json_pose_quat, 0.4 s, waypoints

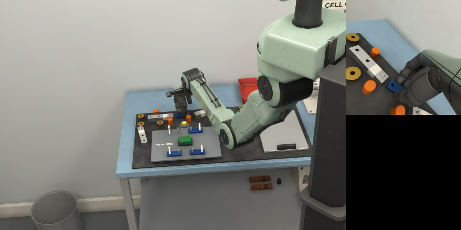R 742 -253 32, 0 0 -100, 87 -50 0, 14, tips 19 39 149, 31 72 150, 9 73 150, -13 48 80. Base. Camera -502 911 1222, 61 -54 -58, -70 -71 -8
{"arm": {"position": [0.742, -0.253, 0.032], "rotation": [0.001, -0.866, -0.501, -0.001], "gripper": 0.014, "thumb": [0.019, 0.039, 0.149], "index": [0.031, 0.072, 0.150], "middle": [0.009, 0.073, 0.150], "ring": [-0.013, 0.048, 0.080]}, "base": [0.000, 0.000, 0.000]}

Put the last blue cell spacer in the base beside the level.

{"arm": {"position": [0.741, -0.253, 0.031], "gripper": 0.010, "thumb": [0.019, 0.043, 0.149], "index": [0.031, 0.070, 0.150], "middle": [0.009, 0.069, 0.150]}}
